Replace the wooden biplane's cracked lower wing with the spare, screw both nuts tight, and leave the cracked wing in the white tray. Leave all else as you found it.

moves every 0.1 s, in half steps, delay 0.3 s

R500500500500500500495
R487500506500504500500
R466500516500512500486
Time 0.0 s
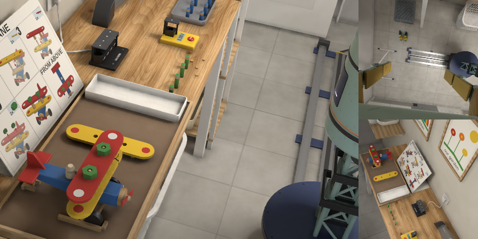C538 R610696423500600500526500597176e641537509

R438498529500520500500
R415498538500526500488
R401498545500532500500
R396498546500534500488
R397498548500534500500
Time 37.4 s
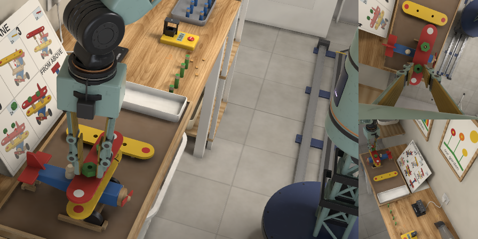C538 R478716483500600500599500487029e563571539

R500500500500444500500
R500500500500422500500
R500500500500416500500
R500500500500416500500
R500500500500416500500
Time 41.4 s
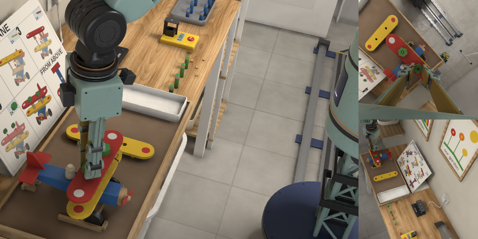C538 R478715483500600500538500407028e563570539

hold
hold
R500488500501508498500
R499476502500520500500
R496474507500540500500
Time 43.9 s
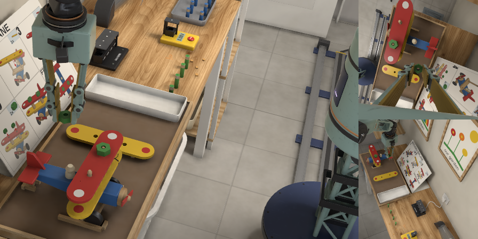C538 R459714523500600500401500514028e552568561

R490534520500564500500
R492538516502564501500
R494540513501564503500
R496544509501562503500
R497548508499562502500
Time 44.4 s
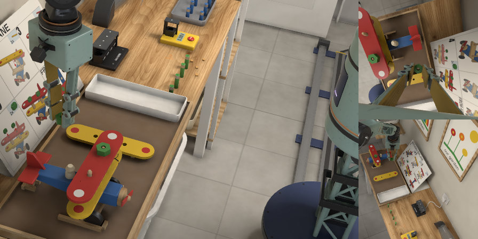C538 R456722529501600500426500567028e549572565

R498550503500564500500
R498550499500564500500
R500552500499564502500
R500554500501562503500
R500546500501554503500
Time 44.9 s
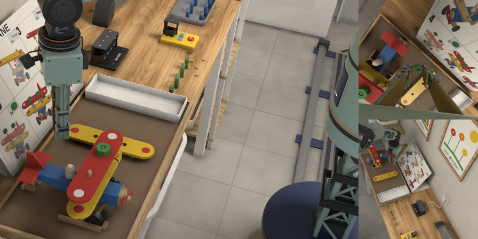C538 R455734531500600500476500597028e545579565

R501540498499544502500
R502532501499528502500
R500524500499514502500
R500524500
R500522500
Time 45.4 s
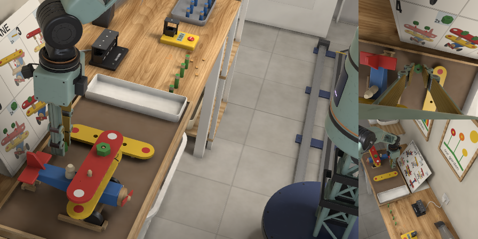C538 R455746531500600500524500597028e541587563

R500516500500500500500
R500508500500502500517
hold
hold
hold
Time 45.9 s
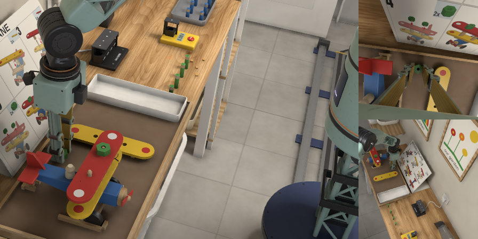C538 R455752531500600500528500596028e540590563

hold
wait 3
R500478500
R500454500500502500500
R500432500500520500500
R500428500498542499500
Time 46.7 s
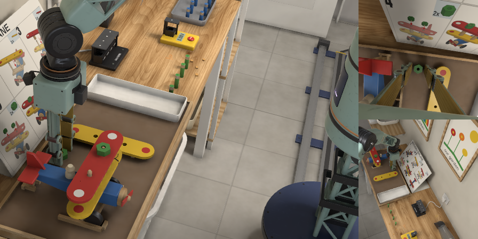C538 R455752531500600500528500596046e539590563

R500422500499556497500
R502416501501562498500
R502418497501564498500
R507420493501564498500
R513428487499564497500
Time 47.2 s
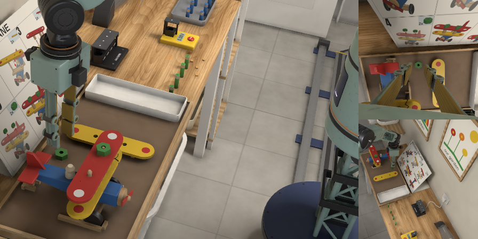C538 R455735531499600499552501586045e544580565

R520436480499564497500
R527448473501564498500
R532456466501566498500
R540466457501566498500
R546472451499564497500
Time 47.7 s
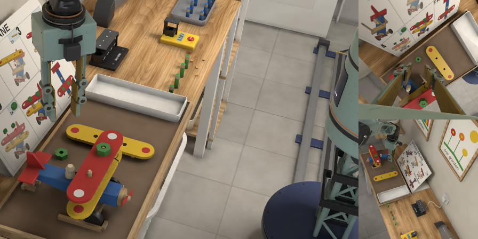C538 R458715529499600499591501542045e551567565

R558480440499560497500
R564486432501560498500
R568492429501560498500
R562498435499562497500
R544506455499560497500
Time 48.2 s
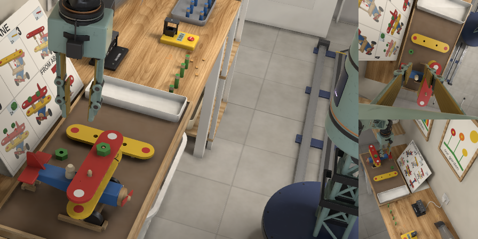C538 R469707517499600500599501484045e560559559

R529510471498556499500
R513520487498538499500
R505522496498520499500
R498518499
R499508502498502499500
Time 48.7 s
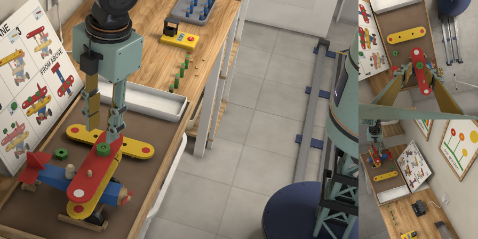C538 R483707503499600501576501435045e568555551

R499502502
hold
hold
hold
R500516500
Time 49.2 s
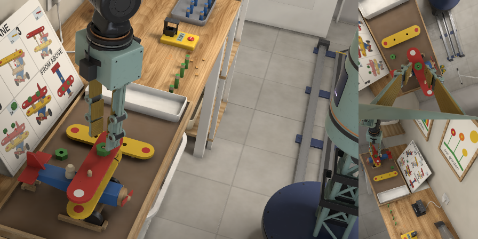C538 R483710503500600500569500428045e567557550

R498534499
R498542499501502498500
R500534500500502500471
R500518500
hold
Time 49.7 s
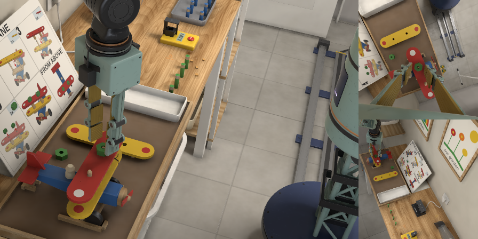C538 R483715502500600500569500428045e565559550

hold
hold
hold
R500500500500494500500
R500500500500466500500
R500500500500436500500
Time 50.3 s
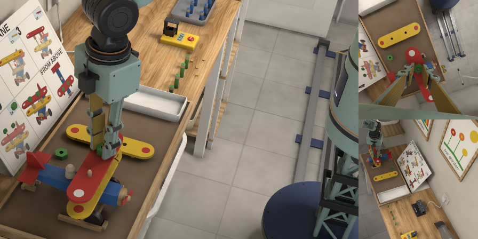C538 R483718502500600500569500427028e564561549

R500500500500420500500
R499500502500418500500
R499500502500418500500
R500500500500418500500
R500500500500418500500
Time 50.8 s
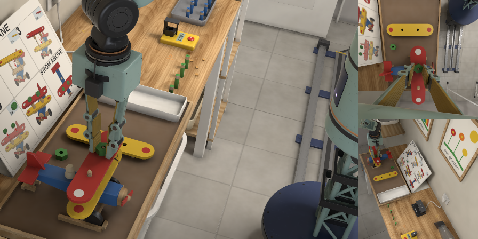C538 R483718502500600500594500466028e564561549

R500500500500418500500
R499500502500418500500
R499500502500418500500
R500500500500418500500
R500500500500418500500
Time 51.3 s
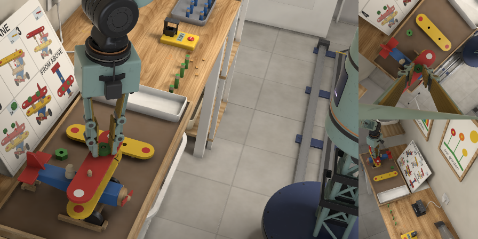C538 R483718502500600500592500540028e564561549

R500500500500418500500
R499500502500418500500
R499500502500418500500
R500500500500418500500
R500500500500418500500
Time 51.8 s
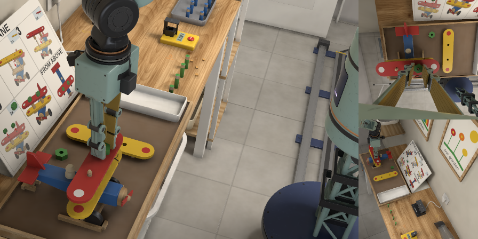C538 R483718502500600500539500592028e564561549

R500500500500418500500
R499500502500418500500
R500500500500418500500
R500500500500418500500
R500500500500418500500
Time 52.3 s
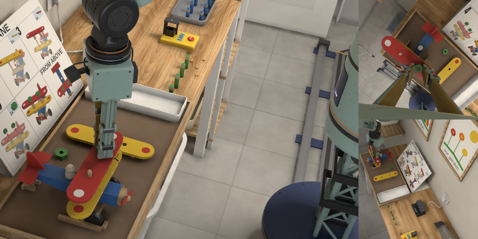C538 R483718502500600500465500594028e564561549

R500500500500418500500
R500500500500418500500
R500500500500418500500
R500500500500418500500
R500500500500418500500
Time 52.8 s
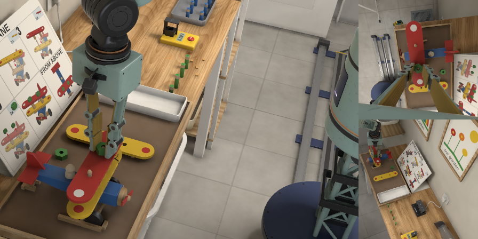C538 R483718502500600500410500544028e564561549

R500500500500418500500
R500500500500418500500
R500500500500418500500
R500500500500418500500
R500500500500418500500
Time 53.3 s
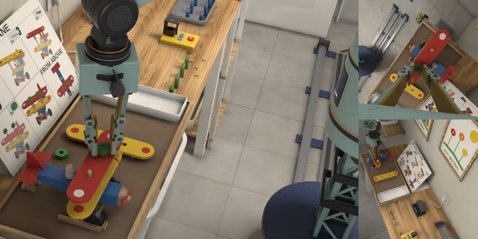C538 R483718502500600500405500470028e564561549

R500500500500418500500
R500500500500418500500
R500500500500422500500
R500500500500448500500
hold
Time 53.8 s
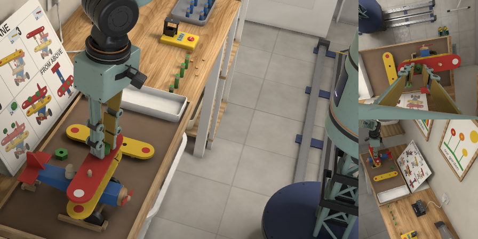C538 R483718502500600500451500413028e564561549

hold
hold
R500500500500500500513
hold
hold
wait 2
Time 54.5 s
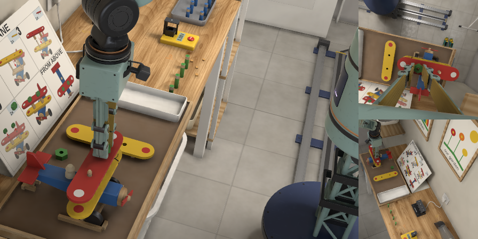C538 R483718502500600500480500402028e564561549

hold
R500500500500516500500
R500500500500548500500
R500500500500574500500
R500500500500584500500
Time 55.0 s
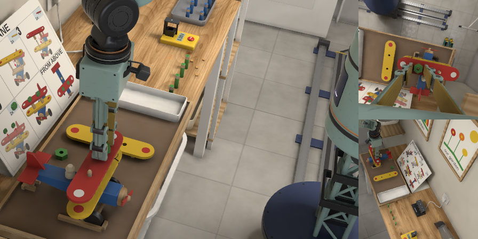C538 R483718502500600500480500402042e564561549

R500500500500586500500
R500500500500584500500
R500500500500584500500
R500500500500584500500
R500500500500584500500
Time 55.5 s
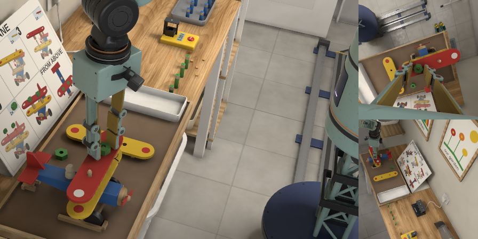C538 R483718502500600500427500432041e564561549

R500500500500584500500
R500500500500584500500
R500500500500584500500
R500500500500584500500
R500500500500584500500
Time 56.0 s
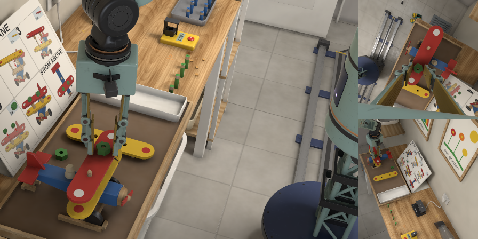C538 R483718502500600500400500503041e564561549

R500500500500584500500
R500500500500584500500
R500500500500584500500
R500500500500584500500
R500500500500584500500
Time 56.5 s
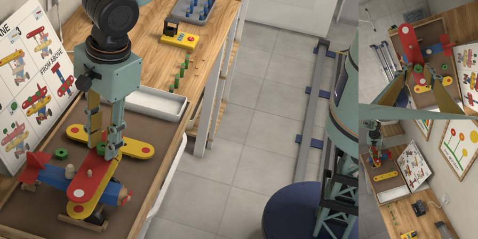C538 R483718502500600500431500572041e564561549

R500500500500584500500
R500500500500584500500
R500500500500584500500
R500500500500584500500
R500500500500584500500
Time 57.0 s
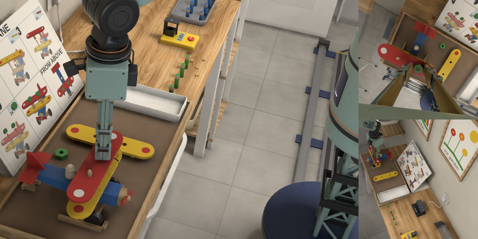C538 R483718502500600500502500600041e564561549

R500500500500584500500
R500500500500584500500
R500500500500584500500
R500500500500584500500
R500500500500584500500
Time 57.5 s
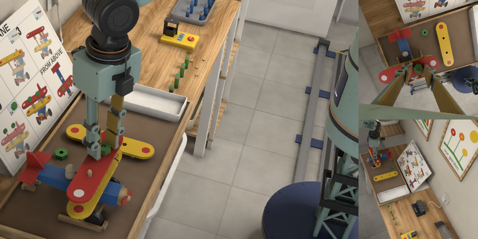C538 R483718502500600500572500570041e564561549

R500500500500584500500
R500500500500584500500
R500500500500584500500
R500500500500584500500
R500500500500582500482
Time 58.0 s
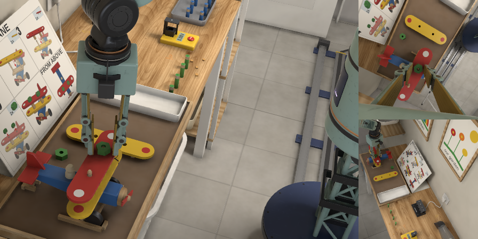C538 R483718502500600500600500499041e564561549

R500500500500556500500
hold
R500500500500504500500
hold
hold
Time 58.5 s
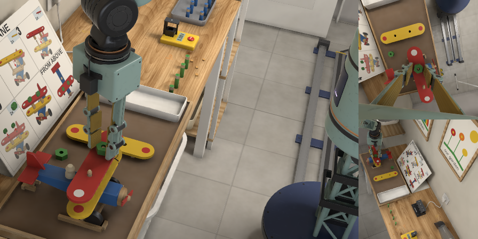C538 R483718503500600500576500435037e564561549

R500500500500496500493
R500500500500470500504
R500500500500438500500
R500500500500420500500
R500500500500416500500
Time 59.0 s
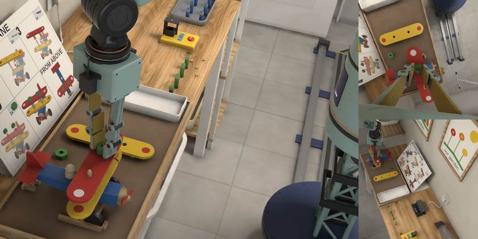C538 R483718503500600500575500434028e564561549

R500500500500416500500
R500500500500416500500
R500500500500416500500
R500500500500416500500
R500500500500416500500
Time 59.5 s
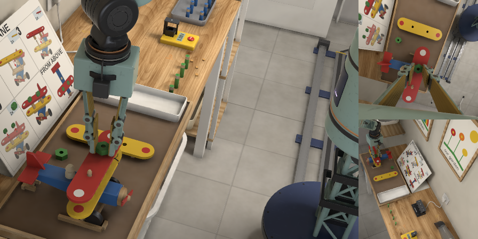C538 R483718503500600500600500496028e564561549

R500500500500416500500
R500500500500416500500
R500500500500416500500
R500500500500416500500
R500500500500416500500
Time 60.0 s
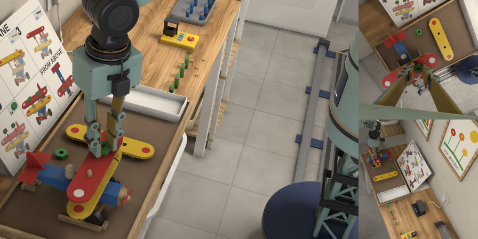C538 R483718503500600500574500567028e564561549

R500500500500416500500
R500500500500416500500
R500500500500416500500
R500500500500416500500
R500500500500416500500
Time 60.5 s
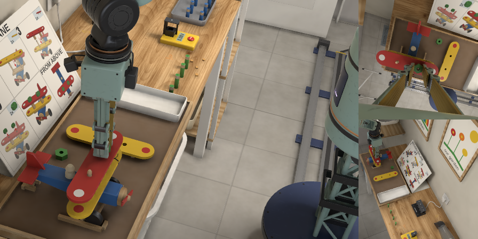C538 R483717502500600500506500600028e564561549

R500500500500414500500
R500500500500414500500
R500500500500416500500
R500500500500416500500
R500500500500416500500
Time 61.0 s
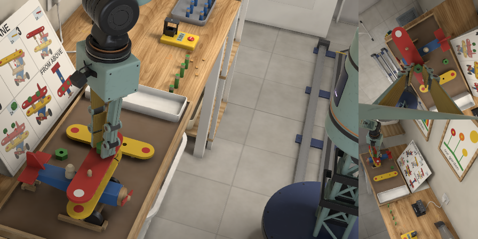C538 R483717502500600500434500575028e564561549

R500500500500416500500
R500500500500416500500
R500500500500416500500
R500500500500416500500
R500500500500416500500
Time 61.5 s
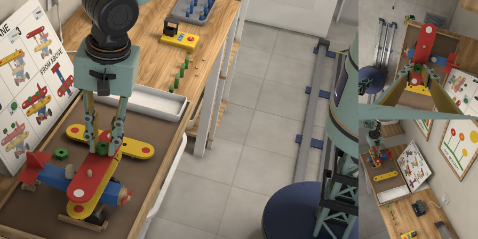C538 R483717502500600500400500507028e564561549

R500500500500416500500
R500500500500416500500
R500500500500416500500
R500500500500416500500
R500500500500426500500
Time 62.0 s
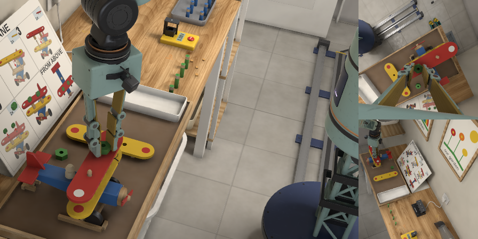C538 R483717502500600500424500435028e564561549

R500500500500456500500
hold
hold
R500500500500500500513
hold
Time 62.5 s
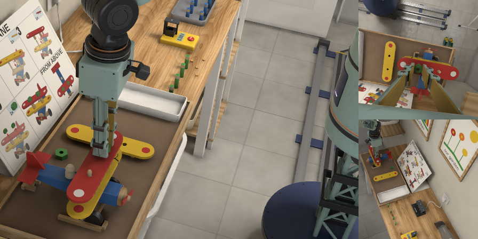C538 R483717502500600500479500402028e564561549

hold
hold
R500500500500502500500
R500500500500526500500
R500500500500558500500
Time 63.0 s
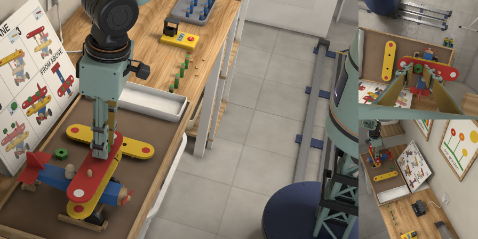C538 R483717502500600500480500402042e564561549

R500500500500578500500
R500500500500584500500
R500500500500586500500
R500500500500586500500
R500500500500584500500
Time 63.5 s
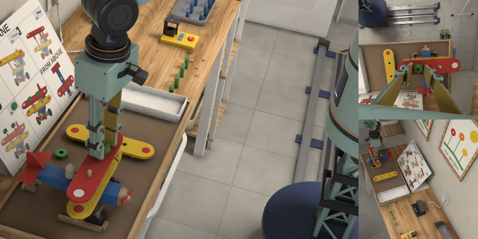C538 R483717502500600500447500415042e564561549

R500500500500584500500
R500500500500584500500
R500500500500584500500
R500500500500584500500
R500500500500584500500
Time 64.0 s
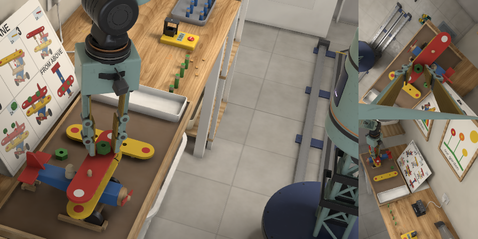C538 R483717502500600500403500477042e564561549

R500500500500584500500
R500500500501584498500
R500500500501584498500
R500500500500584500500
R500500500500584500500
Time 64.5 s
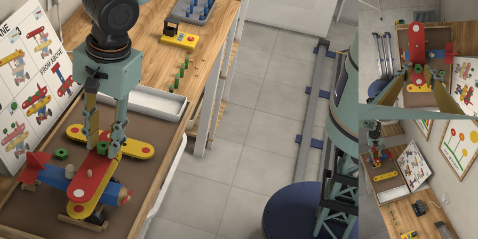C538 R483717502500600500415500552042e564560549

R500500500500584500500
R498500499500584500500
R500500500500584500500
R500500500500584500500
R500500500500584500500
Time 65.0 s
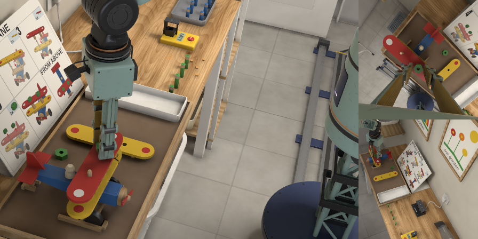C538 R483717503500600500476500597042e564561549

R500500500500584500500
R500500500500584500500
R500500500500584500500
R500500500500584500500
R500500500500584500500
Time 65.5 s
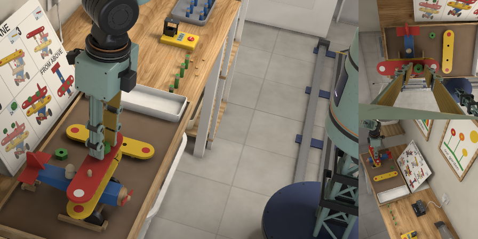C538 R483717502500600500551500586042e564560549

R500500500500584500500
R500500500500584500500
R500500500500584500500
R500500500500584500500
R500500500500584500500
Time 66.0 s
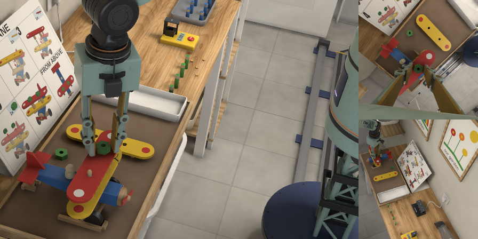C538 R483717502500600500597500525042e564561549

R500500500500584500500
R500500500500576500481
R500500500500546500500
hold
hold
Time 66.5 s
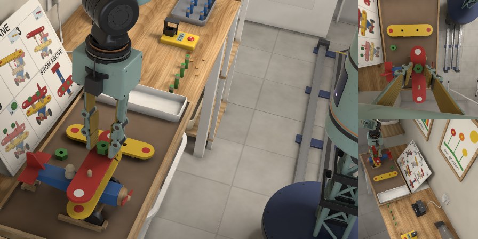C538 R483717502500600500587500450042e564561549

hold
hold
R500500500500492500493
R500500500500462500504
R500500500500432500500
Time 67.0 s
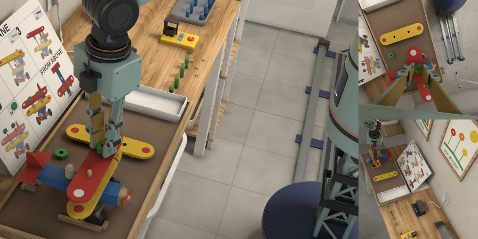C538 R483717503500600500575500433028e564561549

R500500500500416500500
R500500500500414500500
R500500500500416500500
R500500500500416500500
R500500500500416500500
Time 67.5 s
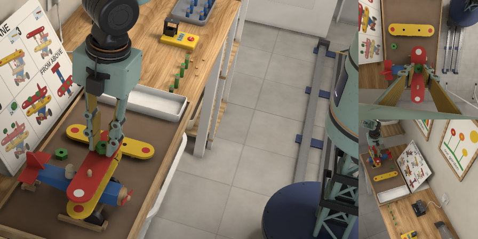C538 R483717503500600500595500470028e564560549

R500500500500416500500
R500500500500416500500
R500500500500416500500
R500500500500416500500
R500500500500416500500
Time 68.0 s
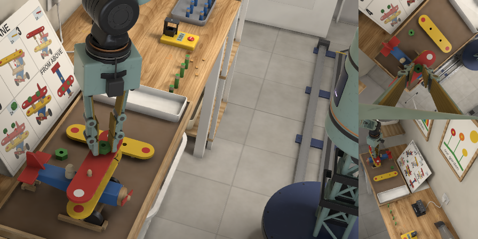C538 R483717503500600500589500545028e564560549

R500500500500416500500
R500500500500416500500
R500500500500416500500
R500500500500416500500
R500500500500416500500
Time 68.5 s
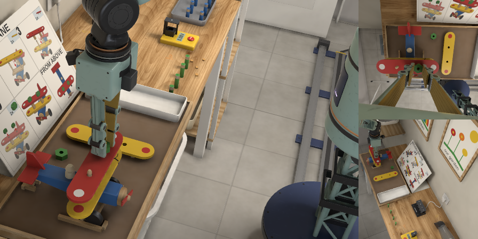C538 R483717503500600500532500595028e564560549

R500500500500414500500
R500500500500414500500
R500500500500416500500
R500500500500416500500
R500500500500416500500
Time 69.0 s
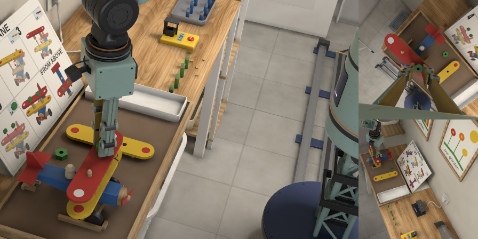C538 R483717503500600500456500590028e564560549

R500500500500416500500
R500500500500416500500
R500500500500416500500
R500500500500416500500
R500500500500416500500
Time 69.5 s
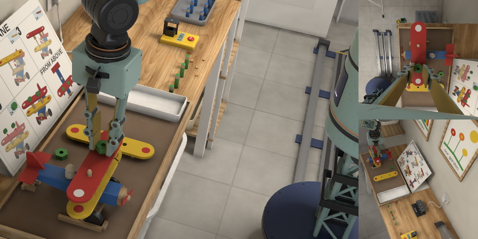C538 R483717503500600500406500533028e564560549

R500500500500416500500
R500500500500416500500
R500500500500416500500
R500500500500416500500
R500500500500416500500
